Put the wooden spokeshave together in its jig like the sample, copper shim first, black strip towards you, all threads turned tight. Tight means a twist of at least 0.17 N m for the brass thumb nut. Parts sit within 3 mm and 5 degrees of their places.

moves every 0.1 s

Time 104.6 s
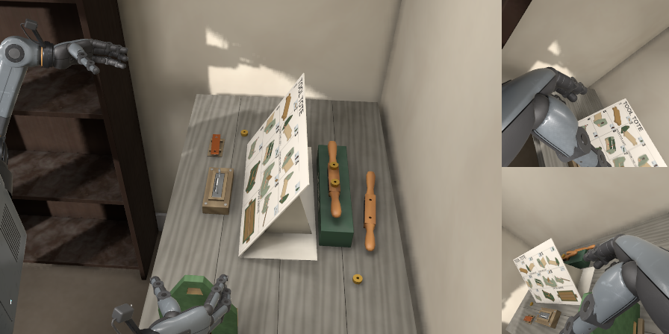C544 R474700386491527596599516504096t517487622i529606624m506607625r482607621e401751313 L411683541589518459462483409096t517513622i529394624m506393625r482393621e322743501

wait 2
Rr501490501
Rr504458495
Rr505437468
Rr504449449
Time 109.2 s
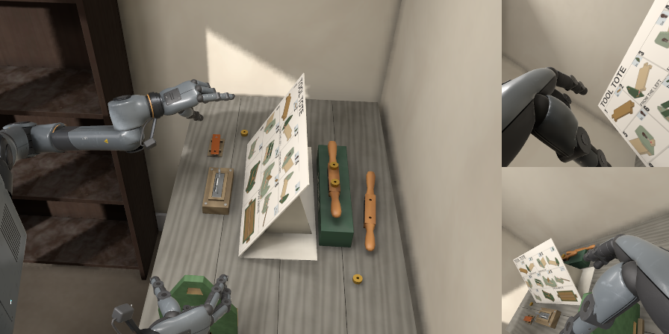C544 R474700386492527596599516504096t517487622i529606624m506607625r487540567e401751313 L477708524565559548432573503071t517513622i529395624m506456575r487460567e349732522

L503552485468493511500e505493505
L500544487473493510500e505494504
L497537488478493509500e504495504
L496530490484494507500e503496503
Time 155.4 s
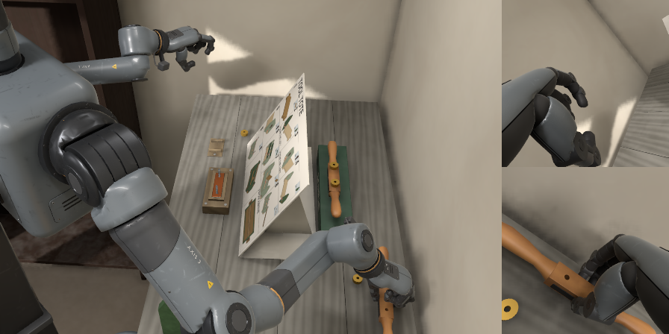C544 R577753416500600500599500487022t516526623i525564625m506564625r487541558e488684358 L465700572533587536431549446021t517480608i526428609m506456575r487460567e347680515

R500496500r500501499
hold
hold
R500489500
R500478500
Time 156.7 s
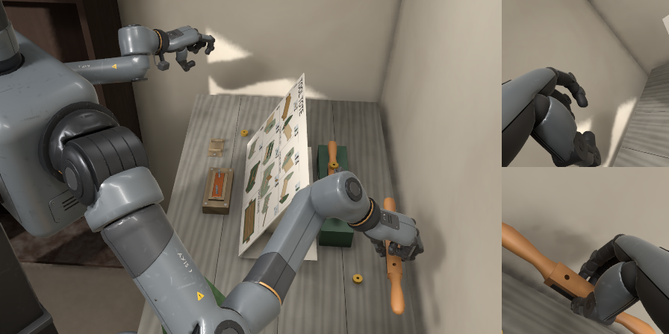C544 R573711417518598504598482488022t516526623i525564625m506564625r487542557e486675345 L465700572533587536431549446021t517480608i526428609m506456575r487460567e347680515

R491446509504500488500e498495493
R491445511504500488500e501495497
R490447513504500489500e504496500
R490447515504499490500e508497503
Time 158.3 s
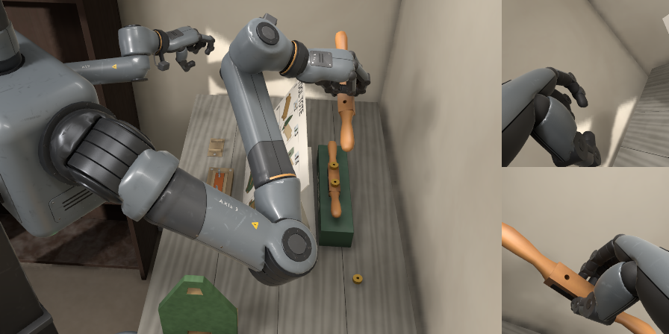C544 R545650467539587531592464485022t516526623i525564625m506564625r487542557e512669382 L465700572533587536431549446021t517480608i526428609m506456575r487460567e347680515

R470526538505498504500e494513528
R470530534504498504500e491515523
R469534531504498504500e488516519
R469536529503498504500e487516517
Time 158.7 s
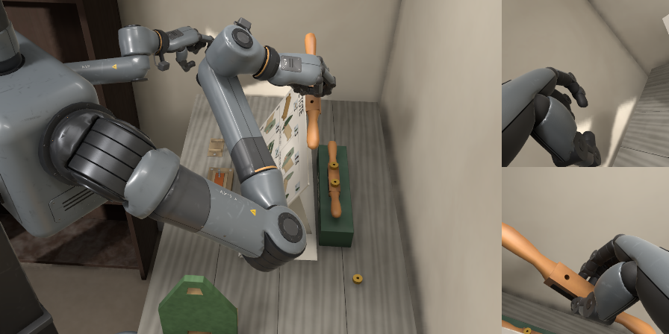C544 R532662483533587537594470485022t516526623i525564625m506564625r487542557e508675393 L465700572533587536431548446021t517480608i526428609m506456575r487460567e347680515

R470538526501499505500e486515516
R470540523499499507500e485514516
R470541522497498508500e485514517
R470542520495498508500e484513518
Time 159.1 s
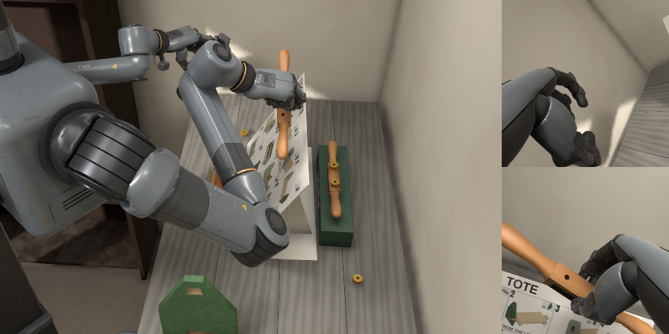C544 R518680493524590537597479487022t516526623i525564625m506564625r487542557e502681400 L465700572533587536431549446021t517480608i526428609m506456575r487460567e347680515

R470542518493499508500e483511519
R470543516491499508500e483510519
R470544515490499508500e482509519
R471543514490499508500e482508519
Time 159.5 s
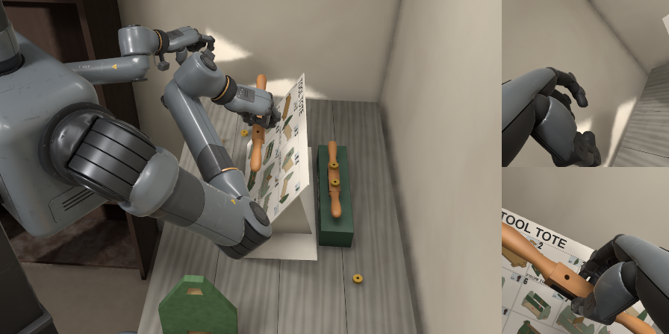C544 R505699501513596525599489490022t516526623i525564625m506564625r487542557e495686408 L465700572533587536431549446021t517480608i526428609m506456575r487460567e347680515

R471544512490500507500e481508518
R470546510489500506500e480507518
R470546508490500505500e480506516
R471546507491499505500
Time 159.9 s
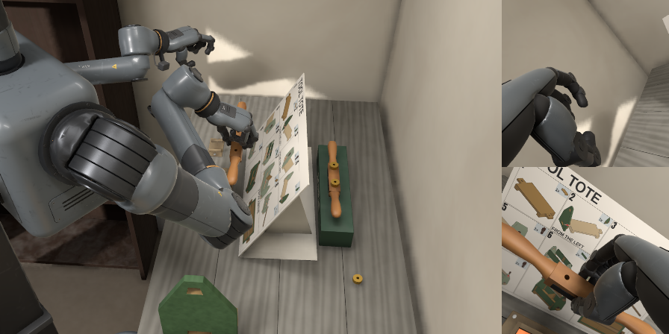C544 R492719505504599509600497491022t516526623i525564625m506564625r487542557e486689416 L465700572533587536431549446021t517480608i526428609m506456575r487460567e347680515

R474545504492499504500
R478542502494500503500
R486534501497500501500
R493524500
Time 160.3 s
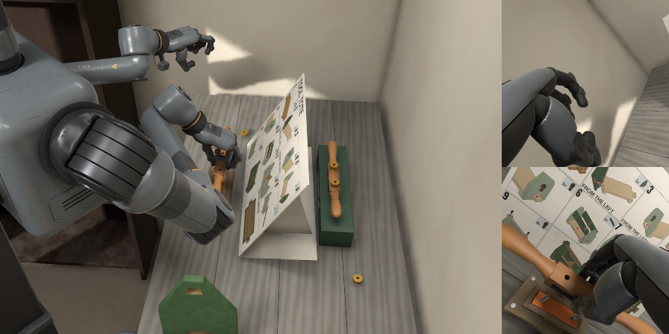C544 R483737506500600500600500492022t516526623i525564625m506564625r487542557e478691420 L465700572533587536431549446021t517480608i526428609m506456575r487460567e347680515

R498512500
hold
R500499500
hold
R500500500
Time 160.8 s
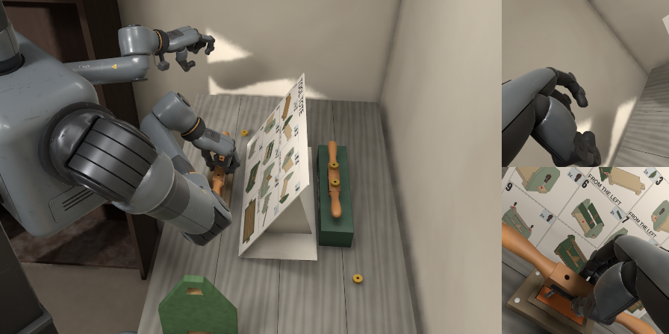C544 R482741506500600500600500492022t516526623i525564625m506564625r487542557e477692420 L465700572533587536431549446021t517480608i526428609m506456575r487460567e347680515

R498503500
R496506499501499500500
R495506499t505531489m500485494r500501499
R496504499501499500500
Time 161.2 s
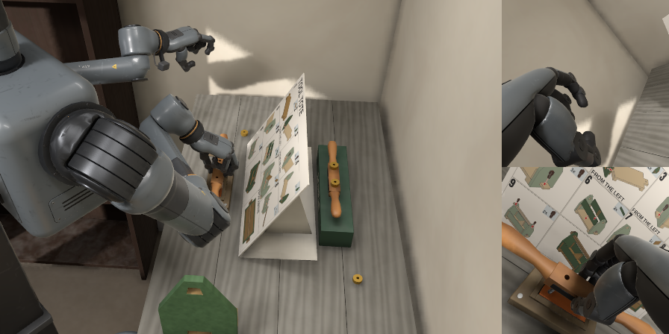C544 R481743506500600501600500493022t517526623i525564625m506564625r486542557e477692419 L465700572533587536431549446021t517480608i526428609m506456575r487460567e347680515

R498503500
R500503500
hold
hold
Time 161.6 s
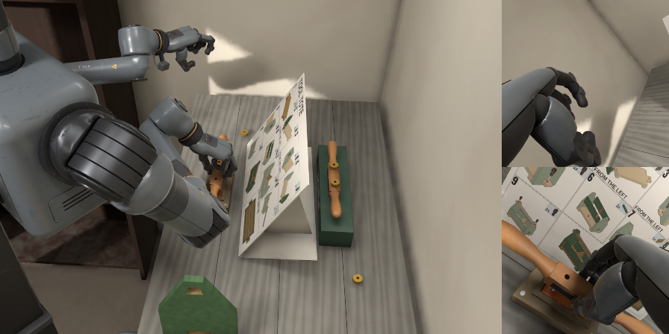C544 R481744506500600502600500494022t517526623i525564625m506564625r486543556e476692419 L465700572533587536431549446021t517480608i526428609m506456575r487460567e347680515

hold
R500500499e504499499
R500501498500499501500
R500501499
R500502500
